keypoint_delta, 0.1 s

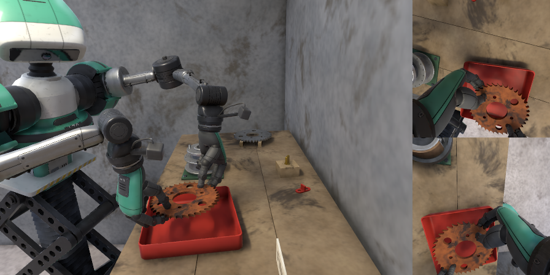R -116 340 541, 48 67 56, -44 74 -51, 7, tips 15 39 124, 24 61 125, 6 59 126, -10 43 56, -22 41 51. L -34 337 637, -49 67 -56, -44 -74 -51, 6, tips 16 -43 123, 24 -64 125, 7 -64 125, -10 -43 56, -22 -42 51. Base. Camera 1249, -2 32 95, 100 7 0

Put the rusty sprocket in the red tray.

R499508500497506495503496501t502507498i499495499m499491496r500500500l501500500 L500508500503506503498496496t501494498i499506499m500505498r500500500l501500500 B500500500
